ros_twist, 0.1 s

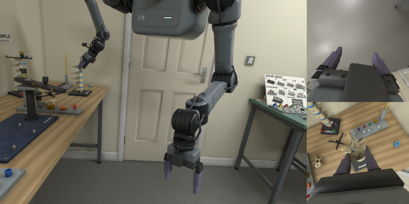R -45 -695 1023, 25 -55 -80, -91 -41 0, 44. L 272 301 803, 0 11 -99, -5 -99 -11, 94. Base. Camera 754 468 1213, -80 -52 -29, -57 82 11

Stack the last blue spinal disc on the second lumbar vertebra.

right_twist: {linear: {x: -0.006, y: -0.002, z: -0.048}, angular: {x: 0.03, y: 0.00, z: 0.01}}
right_gripper: {position: 0.057}
left_twist: {linear: {x: 0.000, y: 0.000, z: 0.000}, angular: {x: 0.00, y: 0.00, z: 0.00}}
left_gripper: {position: 0.094}
cmd_vel: {linear: {x: 0.000, y: 0.000}, angular: {z: 0.00}}
